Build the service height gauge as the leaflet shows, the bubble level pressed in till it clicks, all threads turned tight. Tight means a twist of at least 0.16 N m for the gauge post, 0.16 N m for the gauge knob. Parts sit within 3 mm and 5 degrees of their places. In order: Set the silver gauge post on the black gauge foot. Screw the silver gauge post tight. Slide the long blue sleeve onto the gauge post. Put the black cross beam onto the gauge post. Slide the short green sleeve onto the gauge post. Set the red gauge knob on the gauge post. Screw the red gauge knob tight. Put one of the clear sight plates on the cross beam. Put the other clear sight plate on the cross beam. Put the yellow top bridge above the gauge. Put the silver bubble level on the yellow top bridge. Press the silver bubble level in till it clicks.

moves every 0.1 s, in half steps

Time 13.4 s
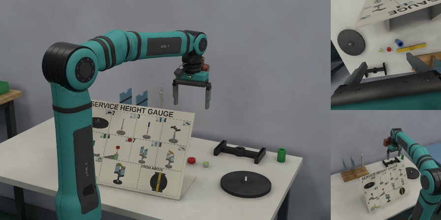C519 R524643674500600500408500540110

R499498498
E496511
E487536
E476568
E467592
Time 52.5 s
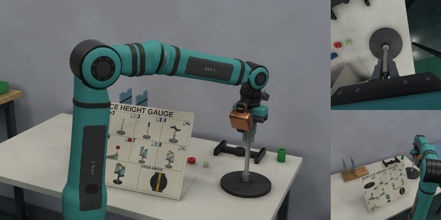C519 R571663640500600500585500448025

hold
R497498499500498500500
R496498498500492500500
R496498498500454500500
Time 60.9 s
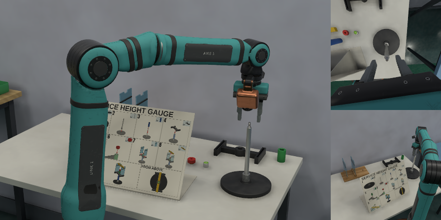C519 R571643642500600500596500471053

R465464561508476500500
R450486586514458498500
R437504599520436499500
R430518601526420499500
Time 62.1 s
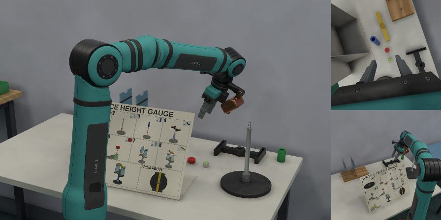C519 R534654681462590520547500588053

R399550531512406530500
R397552520508408532500
R393558510503414530500
R391566500500426526500
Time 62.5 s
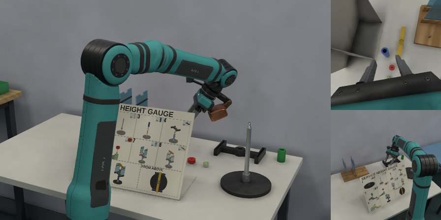C519 R517664685441581497496500600053

R404568492498448520500
R425564487499468512500
R455552488
R477540493500494502500
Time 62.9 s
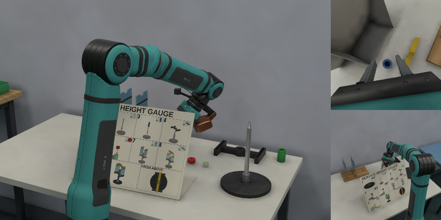C519 R505674683438577485476500597053

R493522496
hold
R499500498
hold
hold
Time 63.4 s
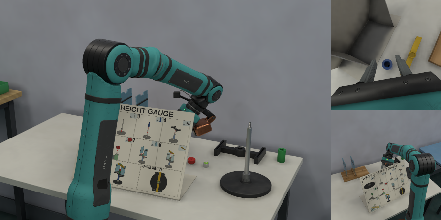C519 R505677683437576485476500597053

R498506500
R498518500
R498536500
R500548498
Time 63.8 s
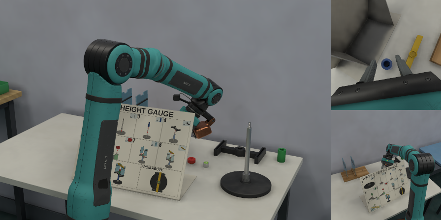C519 R504681683437576485476500597053

R500546498
R499536498
R498520500
R498510500
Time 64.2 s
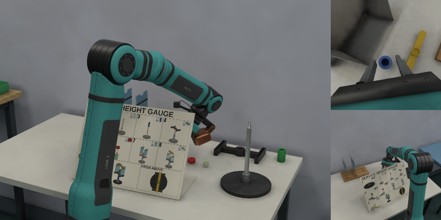C519 R505687683437576485476500597053

hold
hold
R499498498500500500460
R499498498500500500460
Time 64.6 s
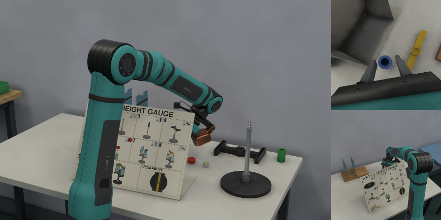C519 R505687683437576485476500597041

R498498500500500500460
R498498500500500500469
hold
hold
R498488500
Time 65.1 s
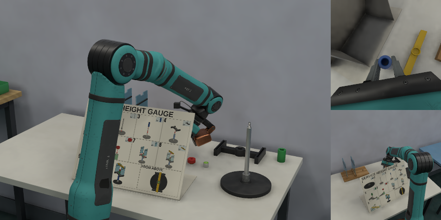C519 R505687683437576485476500597031

R500478498
R509464496500494498500
R522458495500486498500
R533454494500472500500
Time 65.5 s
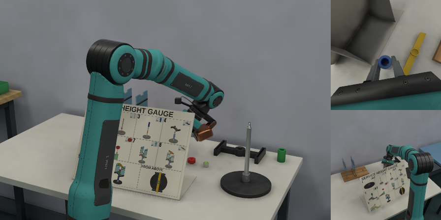C519 R507682682439577482472500596031

R536456491499460502500
R535458488499448502500
R534462485500442500500
R534464485500440500500
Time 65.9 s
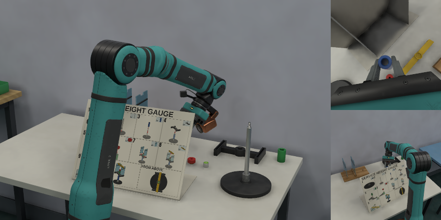C519 R513675680446577465445499583031

R534466486498440499500
R535466486498440499500
R534466485498440499500
R534464487500440500500
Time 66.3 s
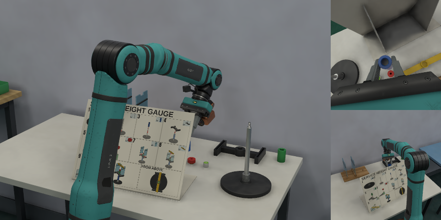C519 R520670678462577448419500559031

R534466485500440500500
R536466486500440500500
R537466485500438500500
R537466484500438500500
